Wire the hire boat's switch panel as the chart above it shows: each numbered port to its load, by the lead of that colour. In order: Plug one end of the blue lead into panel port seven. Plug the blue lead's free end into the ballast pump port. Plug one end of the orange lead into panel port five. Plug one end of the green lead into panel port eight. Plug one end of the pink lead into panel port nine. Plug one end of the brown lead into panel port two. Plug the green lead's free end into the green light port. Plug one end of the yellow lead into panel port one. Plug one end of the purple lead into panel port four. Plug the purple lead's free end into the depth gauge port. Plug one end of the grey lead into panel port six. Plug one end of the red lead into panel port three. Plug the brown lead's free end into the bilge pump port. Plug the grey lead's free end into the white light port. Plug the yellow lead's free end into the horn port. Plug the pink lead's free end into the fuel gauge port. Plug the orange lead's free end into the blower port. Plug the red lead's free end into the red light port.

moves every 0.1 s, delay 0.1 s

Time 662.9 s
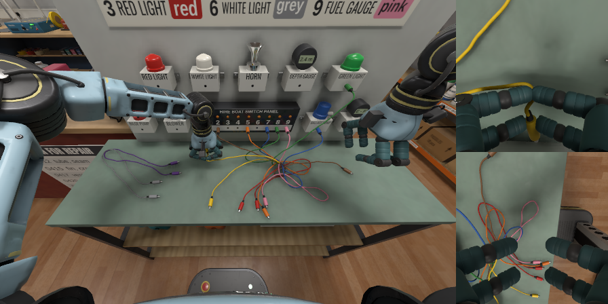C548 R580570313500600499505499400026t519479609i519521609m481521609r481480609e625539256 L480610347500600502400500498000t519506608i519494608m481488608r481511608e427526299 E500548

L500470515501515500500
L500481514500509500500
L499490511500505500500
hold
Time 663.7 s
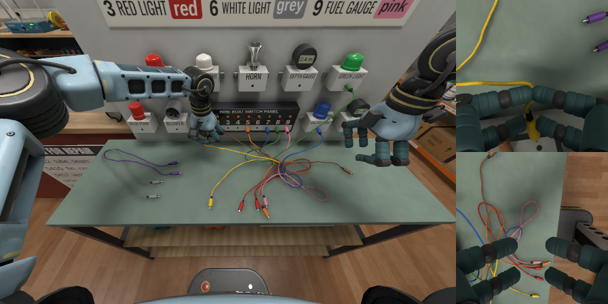C548 R580570313500600499505499400026t519479609i519521609m481521609r481480609e625539256 L481598354500600503402500520000t519506608i519494608m481488608r481511608e429525298 E500548

L499500503
L498500506
L498501509
L498501509501500499500
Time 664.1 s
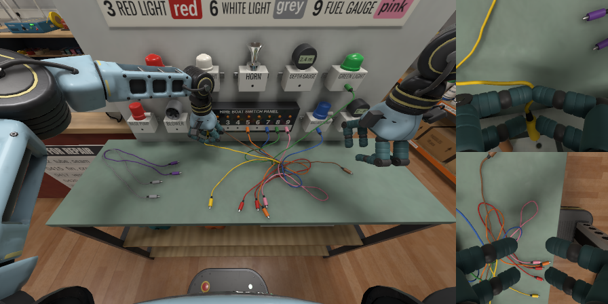C548 R580570313500600499505499400026t519479609i519521609m481521609r481480609e624539256 L481598355500600503402500520000t519506608i519494608m481488608r481511608e429525299 E500548

L498501509
L498501507
hold
hold
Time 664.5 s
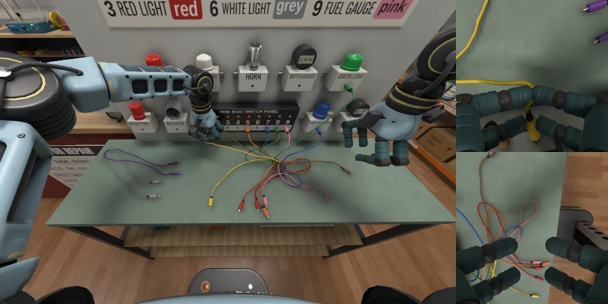C548 R580570314500600499505499400026t519479609i519521609m481521609r481480609e625539257 L480598358501600504402500520000t519506608i519494608m481488608r481511608e430527300 E500548

hold
hold
hold
hold
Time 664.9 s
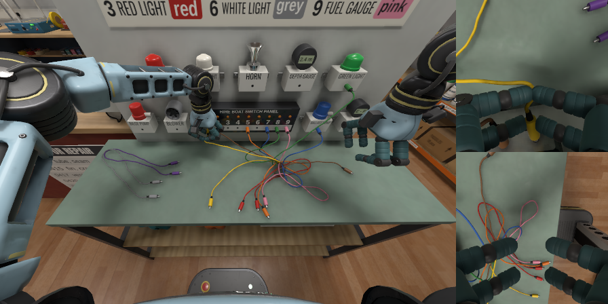C548 R580570314500600499505499400026t519479609i519521609m481521609r481480609e624539256 L480599358501600504402500520000t519506608i519494608m481488608r481511608e430527300 E500548

Lt500490492i500514488m500516488r500485488
Lt500489491i500515486m500517486r500484486
L499500501
L499500503r500484486
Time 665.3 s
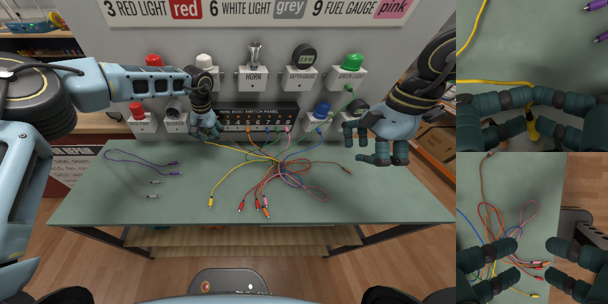C548 R580570314500600499505499400026t519479609i519521609m481521609r481480609e625539256 L480599358501600504402500520000t519506608i519494607m481488608r481510608e430527300 E500548

L499500505m500517486
L499500507
L499501510
L499501511
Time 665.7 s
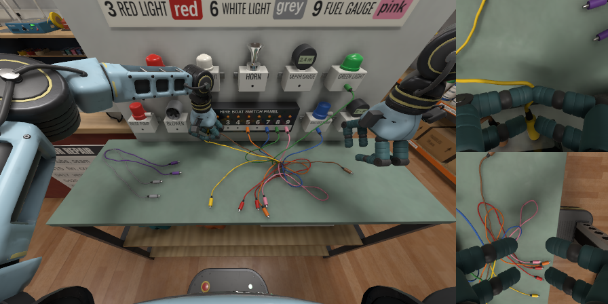C548 R580570314500600500505500400026t519479609i519521609m481521609r481480609e625539257 L480598359501600504402500520000t519506608i519494607m481488608r481510607e431528301 E500548

L499502511
hold
L499502504i500515487
L499501501
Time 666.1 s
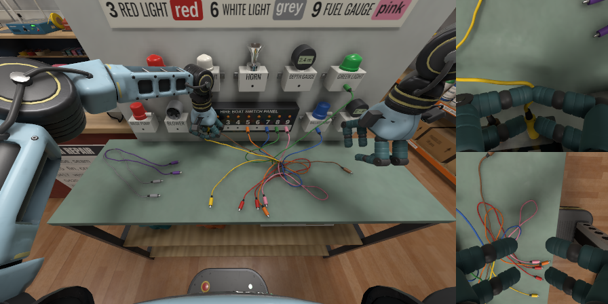C548 R580570314500600500505500400026t519479609i519521609m481521609r481480609e625539258 L481599362501600504402500520000t519506608i519494607m481488608r481510607e432529302 E500548

L499501498
L499501496
hold
Lr500484487
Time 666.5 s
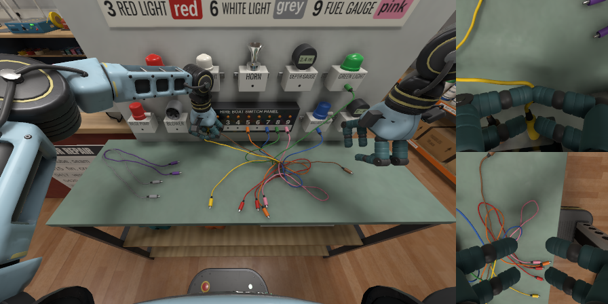C548 R580570314500600499505499400026t519479609i519521609m481521609r481480609e625538256 L480598360501600504402500520000t519506608i519494607m481488608r481510607e431528300 E500548

L500500497
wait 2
Lt500492493i500513489m500515488r500486489
L500501498t500500497i500503495m500507494r500495495
L500501499t500511501i500490501m500496500r500506501
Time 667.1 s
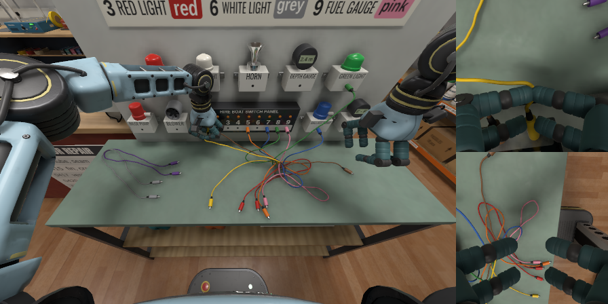C548 R580570313500600499505499400026t519479609i519521609m481521609r481480609e625539256 L480598359501600504402500519000t519506608i519494607m481488608r481510607e431527299 E500548

Lt500513501i500485502m500491501r500510502
L499500500t500514502i500484502m500491501r500511502
L498499500i500490502m500492502r500509502
L498495498t500503500i500496500m500494501r500504500
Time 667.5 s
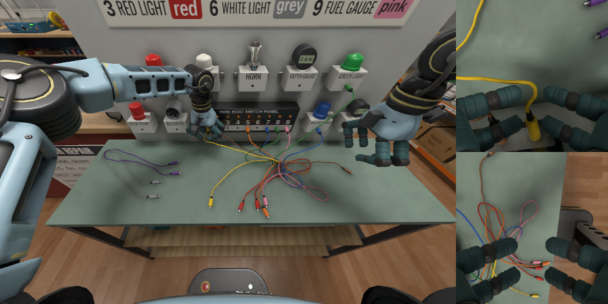C548 R580570313500600499505499400026t519479609i519521609m481521609r481480609e625539256 L480599359501600504402500520023t519520609i519481609m481481608r481519609e431528300 E500548

L499490494r500501500
L497483483499502500500t500499500i500501500m500499500r500499500
L494478469498506501500m500502500e484479487
L489477452497511501500
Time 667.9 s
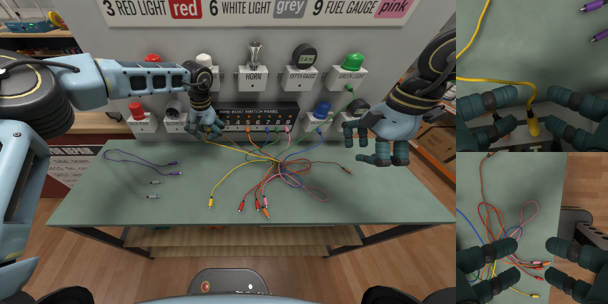C548 R580570313500600499505499400026t519479609i519521609m481521609r481480609e624539256 L480595356501600503402500521026t519521609i519479609m481477609r481521609e430526299 E500548

L482479441497516501500
L468488440497526501500
L453498449497535501500
L437508468497545501500
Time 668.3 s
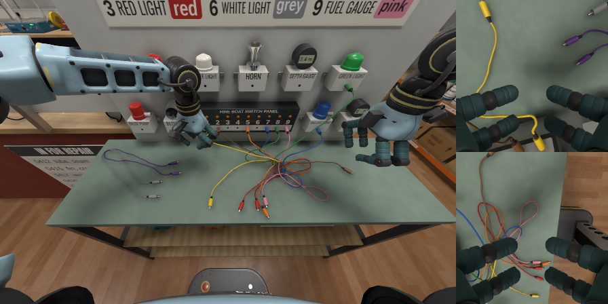C548 R580570313500600499505499400026t519479609i519521609m481521609r481480609e624539256 L473589338500600501409500542025t519521609i519479609m481479609r481521609e417518291 E500548

L428515489498550501500
L429519513498550500500
L436523530499545500500e478524495
L452534535499534501500
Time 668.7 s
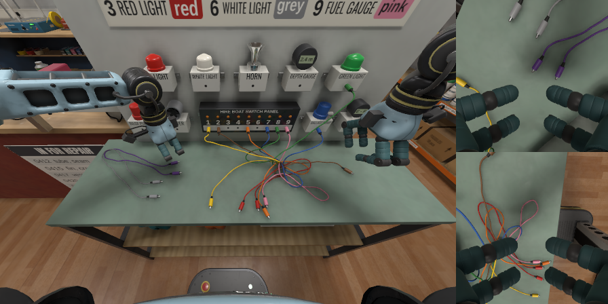C548 R580570314500600499505499400026t519479609i519521609m481521609r481480609e625539256 L454593335500600500440500580025t519521609i519480609m481479609r481521609e399523282 E500548

L467547530500523501500
L482560517501512501500e502531515
L491564507e501533513
L496554501e501528510
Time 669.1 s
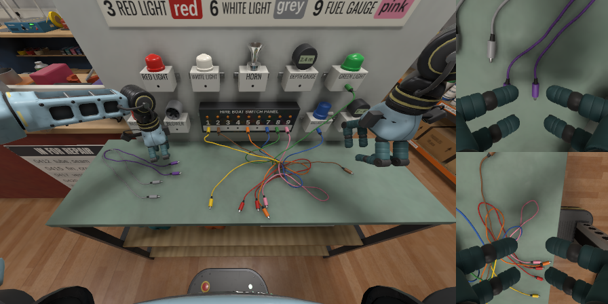C548 R580570313500600499505499400026t519479609i519521609m481521609r481480609e625539256 L440607345500600498468502595025t519521609i519480609m481479609r481521609e398532285 E500548

L499538499
L500520499
hold
hold
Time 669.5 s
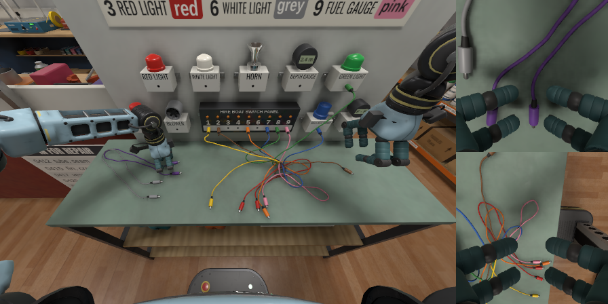C548 R580570313500600499505499400026t519479609i519521609m481521609r481480609e625539256 L440623345500600499469501595025t519521609i519480609m481479609r481521609e398539288 E500548

hold
hold
L499504500t500495500i500505500m500505500r500495500
L499509501
L499513501500501500500t500495500i500505500m500505500r500495500
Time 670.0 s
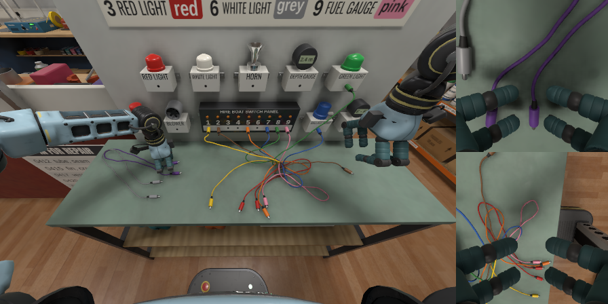C548 R580570313500600499505499400026t519479609i519521609m481521609r481480609e625539256 L440623345500600499469501595025t519521609i519480609m481479609r481521609e398540288 E500548

L499513501501501500500t500495500i500505500m500505500r500495500
L499509500t500495500i500505500m500505500r500495500
Lt500495500i500505500m500505500r500495500
Lt500495500i500505500m500502500r500498500
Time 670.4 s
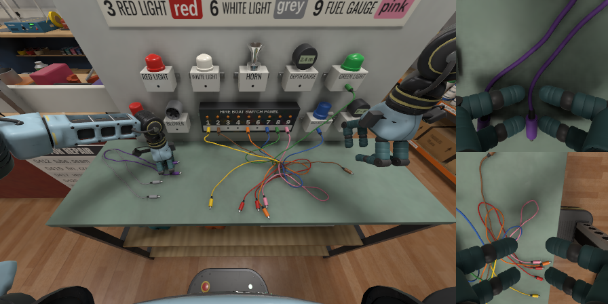C548 R580570313500600499505499400026t519479609i519521609m481521609r481480609e625539256 L439627346500600500470500595010t519513609i519487609m481486609r481514609e399541289 E500548

Lt500495500i500505500m500499500r500501500
Lt500495500i500505500
Lt500495501i500504501
Lt500496501i500504501
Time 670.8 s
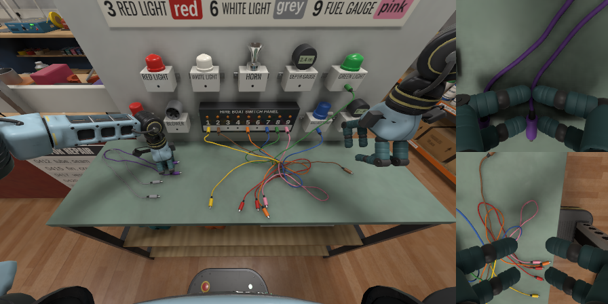C548 R580570314500600499505499400026t519479609i519521609m481521609r481480609e625539256 L439627346500600500470500595000t519507609i519492609m481487608r481513608e398542289 E500548

Lt500500499i500501500
Lt500497497i500506496m500506497r500494497
Lt500494494i500510492m500511493r500489493
Lt500492493i500513490m500513491r500487491
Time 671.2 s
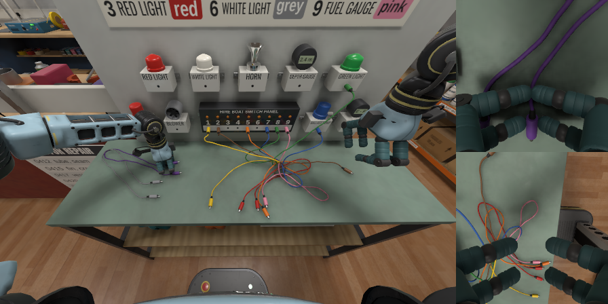C548 R580570314500600499505499400026t519479609i519521609m481521609r481480609e625539256 L439627346499600500470500595000t519506609i519492609m481487608r481513608e398542289 E500548

L499501499t500492494i500512491r500488492
L500495498m500511493
L500487498
L500469499
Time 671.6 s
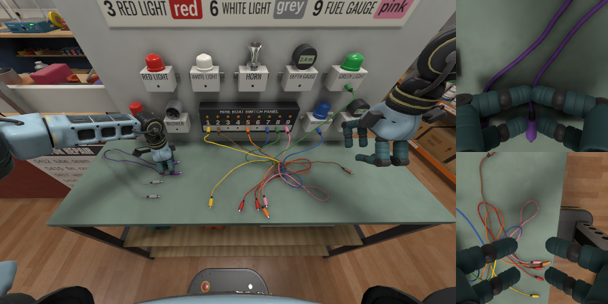C548 R580570313500600499505499400026t519479609i519521609m481521609r481480609e625539256 L439627346500600500470500595000t519506608i519493608m481489607r481511608e398542289 E500548

L500451499m500511492
L501435498500499500500
L505429495499497500500e499473490
L519437485499491500500
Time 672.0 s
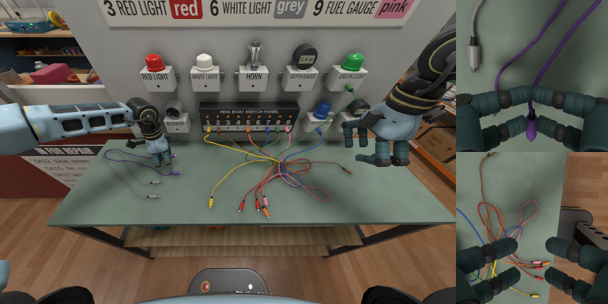C548 R580570313500600499505499400026t519479609i519521609m481521609r481480609e625539256 L440613346500600501470499595000t519506608i519493608m481489608r481511608e397537286 E500548

L536451475499483500500
L554467465500475500500
L566478463500469499500
L575487469500465499500e537477517
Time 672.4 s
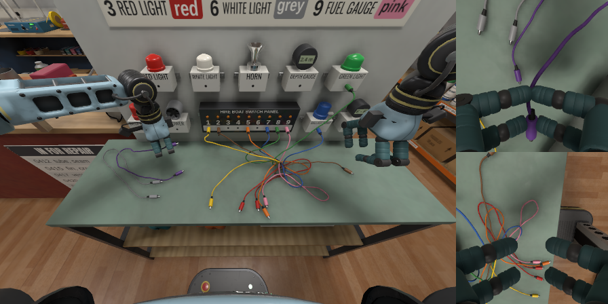C548 R580570313500600499505499400026t519479609i519521609m481521609r481480609e625539256 L447596341500600501458499591000t519506608i519493608m481489608r481511608e398528283 E500548

L581494479499462499500e551479524
L585498490500460499500e564482527
L587500499500460498500e571489526
L585500509501460498500
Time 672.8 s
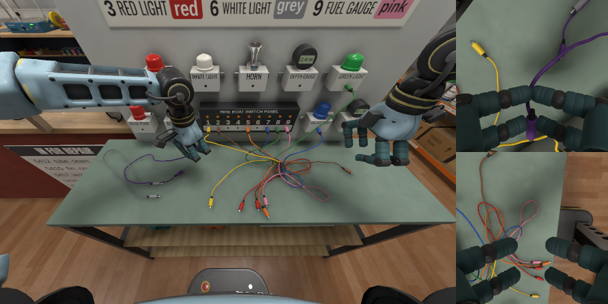C548 R580570313500600499505499400026t519479609i519521609m481521609r481480609e625538256 L476592332500600501421499562000t519506608i519493608m481489608r481511608e413520290 E500548

L581501517501462498500
L566505525502466498500
L549511531502472498500
L528516535502479498500
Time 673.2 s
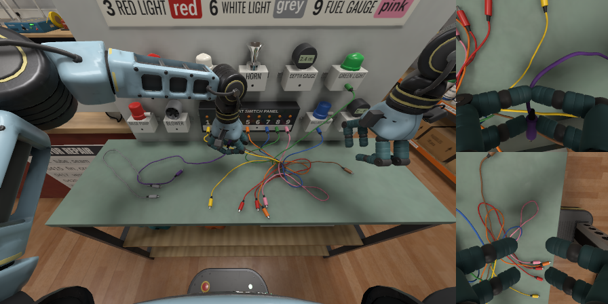C548 R580570313500600499505499400026t519479609i519521609m481521609r481480609e624538256 L503592337499600502402499522000t519506608i519493608m481489608r481511608e439520297 E500548

L513517535501485499500
L503514529501491499500
L500508521501495499500
L500503512
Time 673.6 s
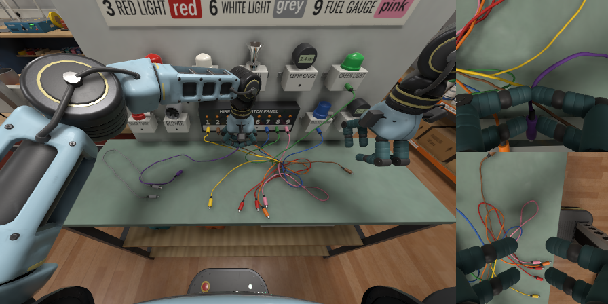C548 R580570313500600499505499400026t519479609i519521609m481521609r481480609e624538256 L510597349499600501400499501000t519506608i519493608m481489608r481511608e451528300 E500548

hold
hold
L498500499501500500500
hold
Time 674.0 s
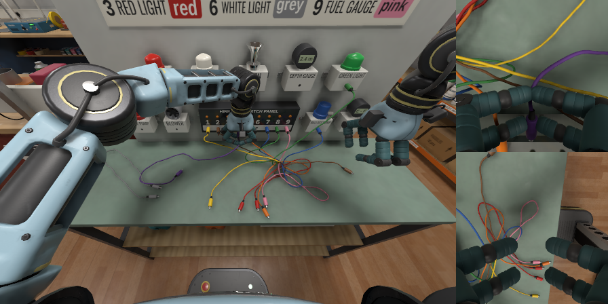C548 R580570313500600499505499400026t519479609i519521609m481521609r481480609e624538256 L510598352500600502400500500000t519506608i519493608m481489608r481511608e453531301 E500548

hold
L499499499
L499499501
L499499505501499500500
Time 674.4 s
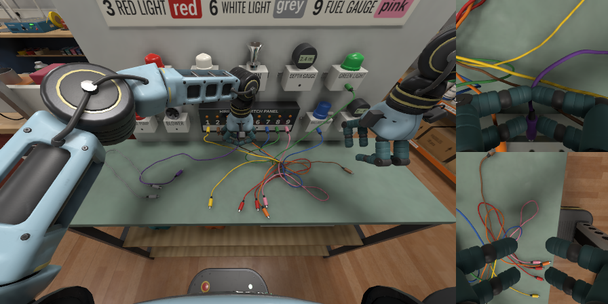C548 R580570313500600499505499400026t519479609i519521609m481521609r481480609e624538256 L510598352500600503400500500000t519506608i519493608m481489608r481511608e453530301 E500548

L499500510
L498500514502498500500
L498500513
L498500510
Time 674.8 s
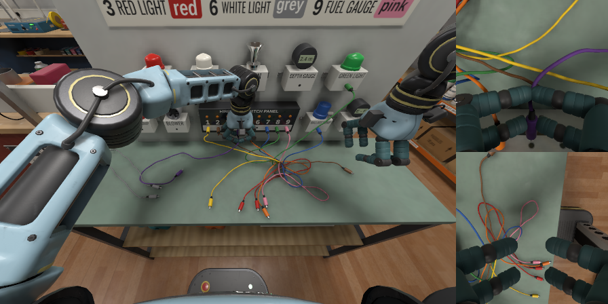C548 R580570313500600499505499400026t519479609i519521609m481521609r481480609e624538256 L510598355500600503400500498000t519506608i519493608m481489608r481511608e455532301 E500548

hold
L499500502
hold
hold
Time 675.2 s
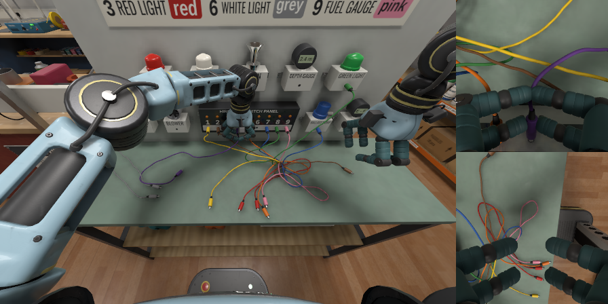C548 R580570313500600499505499400026t519479609i519521609m481521609r481480609e624538256 L510598358500600504400500498000t519506608i519493608m481489608r481511608e456534301 E500548

hold
Lt500491493i500513489m500513490r500487490
Lt500489491i500516486m500516487r500484487
Li500517485m500517486r500484486
hold
L498500501
hold
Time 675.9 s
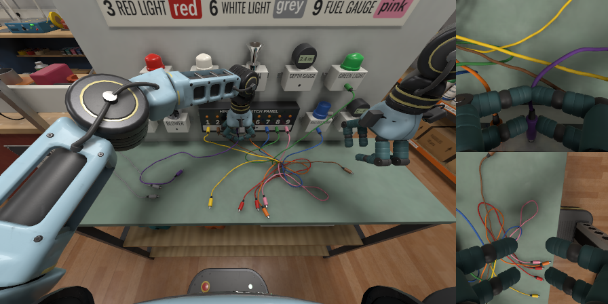C548 R580570314500600499505499400026t519479609i519521609m481521609r481480609e624538256 L510598358500600505400500498000t519505608i519494608m481489608r481511608e457534301 E500548

L498500502
L498500503
L498500505
L498500508
L498500510
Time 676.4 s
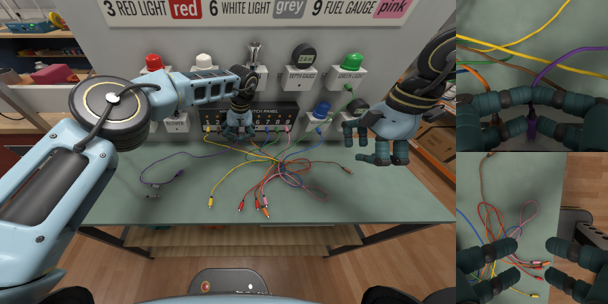C548 R580570314500600499505499400026t519479609i519521609m481521609r481480609e624538257 L510599359500600505400500498000t519505608i519494608m481489608r481511608e457535302 E500548

L497501512
L498502510499500499500
hold
L497501505
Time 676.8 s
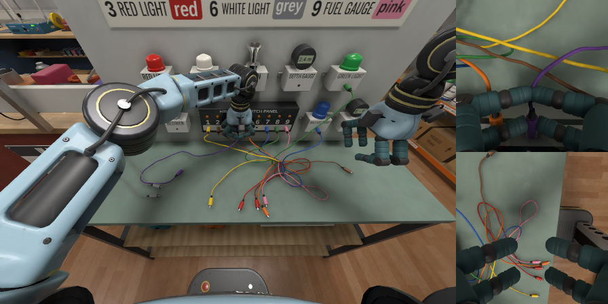C548 R580570314500600500505500400026t519479609i519521609m481521609r481480609e624538258 L510599362500600505400500498000t519505608i519494608m481489608r481511608e460537303 E500548

L497501501
L497501499
L497500496
L497500496499500500500
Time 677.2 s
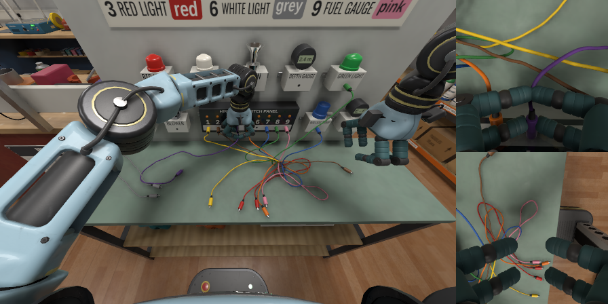C548 R580570314500600500505500400026t519479609i519521609m481521609r481480609e624538258 L510598361501600505400501498000t519505608i519494608m481489608r481511607e458536302 E500548

hold
hold
hold
hold
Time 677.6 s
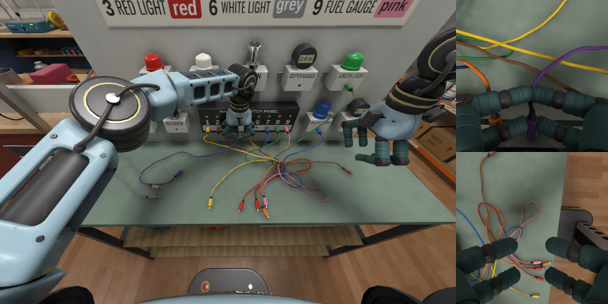C548 R580570313500600499505499400026t519479609i519521609m481521609r481480609e624538256 L509598360500600505400500498000t519505608i519494608m481489608r481511607e457535301 E500548

hold
L498500498t500491492i500514487m500514488r500486488
L498500499t500500497i500504495m500506495r500495495
Lt500511500i500491500m500495500r500506500
L498500500t500513501i500486501m500491501r500510501
Lt500515502i500484502m500490502r500510502
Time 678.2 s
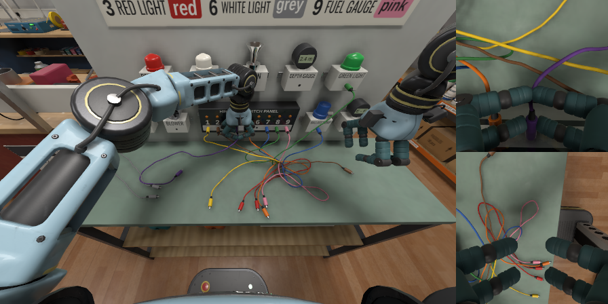C548 R580570313500600499505499400026t519479609i519521609m481521609r481480609e624538256 L509598360500600504400500498000t519508607i519493607m481488608r481512607e457535301 E500548

L499499499t500508502i500490502
L500495497t500503500i500496500m500495501r500503501
L499491494m500496501
L496484484500503501500t500499500m500498501
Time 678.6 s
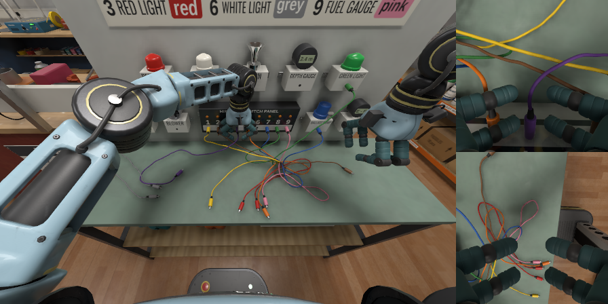C548 R580570313500600499505499400026t519479609i519521609m481521609r481480609e624538256 L509598360501600504400501498026t519521609i519479609m481480609r481521609e458535301 E500548

L492479472499506500500m500501500
L486477455498510500500
L479479443496514501500
L467485440496517501500
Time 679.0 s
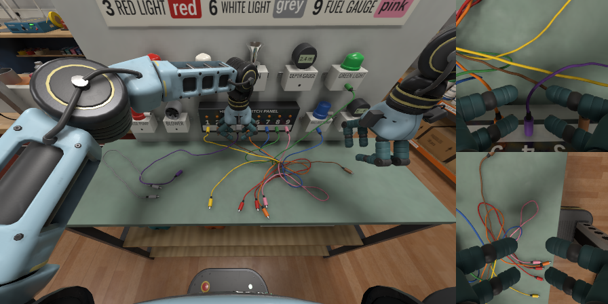C548 R580570313500600499505499400026t519479609i519521609m481521609r481480609e624538256 L508592352500600504400500504025t519520609i519479609m481478609r481521609e450527300 E500548

L454493445496519501500m500501500
L439501459497519501500
L428508472498519501500
L421512484498519501500e433503478
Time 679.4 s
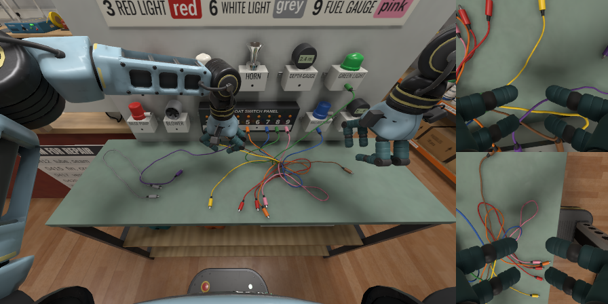C548 R580570313500600499505499400026t519479609i519521609m481521609r481480609e624538256 L497589336500600502402500521025t519520609i519479609m481479609r481521609e429518295 E500548

L418514492498520500500
L418516496498520501500
L422520498499519501500
L436533498499515501500
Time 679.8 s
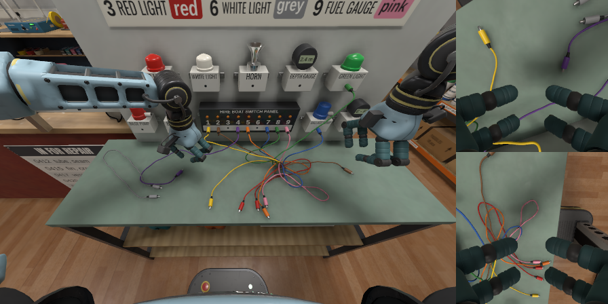C548 R580570313500600499505499400026t519479609i519521609m481521609r481480609e625539256 L471593331501600501410500543025t519520609i519479609m481479609r481521609e407521287 E500548

L454546498499511501500
L474559499e486531502
L488563499e496531510
L496553499e500529511
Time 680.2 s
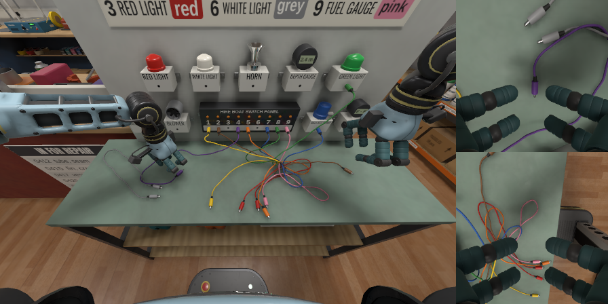C548 R580570313500600499505499400026t519479609i519521609m481521609r481480609e625539256 L451605330501600499418501558025t519520609i519479609m481479609r481521609e396530282 E500548

L499537498e500524508
L499519498
hold
L499502499501500500500
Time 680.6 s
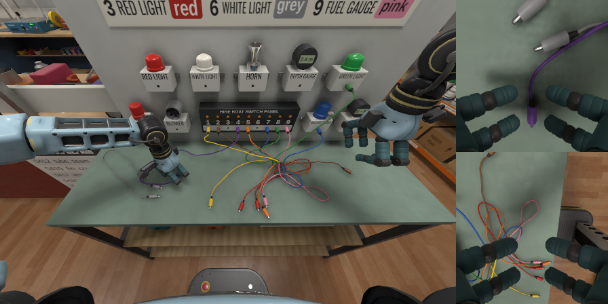C548 R580570313500600499505499400026t519479609i519521609m481521609r481480609e625538256 L449621330500600499419500559025t519520609i519479609m481479609r481521609e395538285 E500548

hold
hold
L500500499
L500503499t500495500i500505500m500505500r500495500
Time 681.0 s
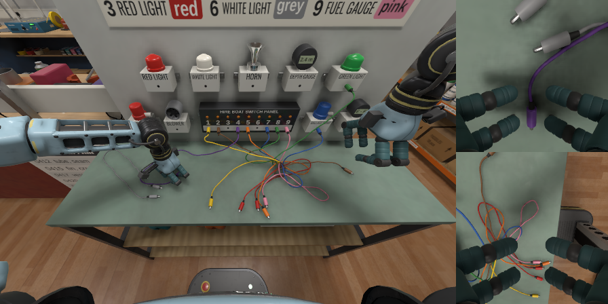C548 R580570313500600499505499400026t519479609i519521609m481521609r481480609e625539256 L449623330500600500419500559025t519520609i519479609m481479609r481521609e395539285 E500548

L500507500
L501511500t500495500m500505500r500495500
L501514500500499499500t500495500i500505500m500505500r500495500
L501512500t500495500i500505500m500505500r500495500
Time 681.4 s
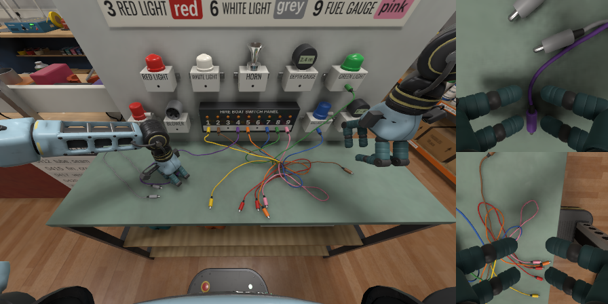C548 R580570313500600499505499400026t519479609i519521609m481521609r481480609e625539256 L450625330500600500419500559017t519516609i519483609m481484609r481517609e395540286 E500548

Lt500495500i500505500m500505500r500495500
L500503499501500500500t500495500i500505500m500502500r500495500
Lt500495500i500505500m500499500r500501500
Lt500495500i500505500
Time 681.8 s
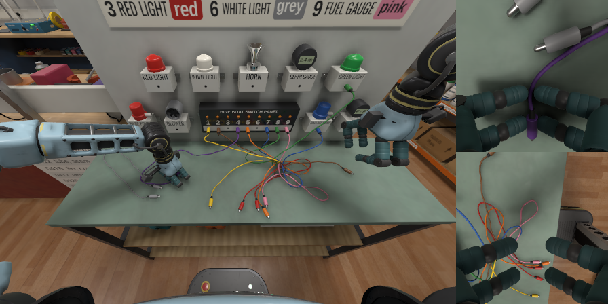C548 R580570314500600499505499400026t519479609i519521609m481521609r481480609e625539256 L450627331500600500418500558004t519509609i519489609m481488609r481512609e396541286 E500548

Lt500495500i500504500
Lt500496501i500504501
Lt500501500i500500501
Lt500497498i500505497m500505498r500494498
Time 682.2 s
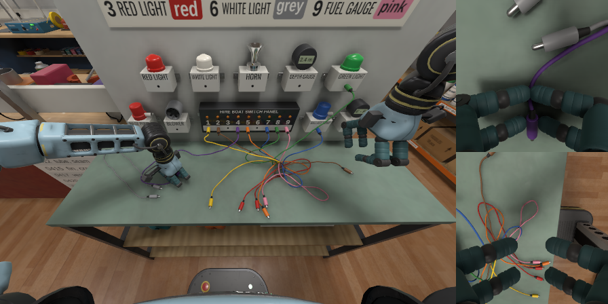C548 R580570314500600499505499400026t519479609i519521609m481521609r481480609e625539256 L450627331500600500418500558000t519505609i519491609m481487609r481514609e396541286 E500548

Lt500494495i500510493m500510494r500490494
Lt500492493i500512490m500513491r500487491
Lt500492494i500512491
L499497499m500511492r500489492
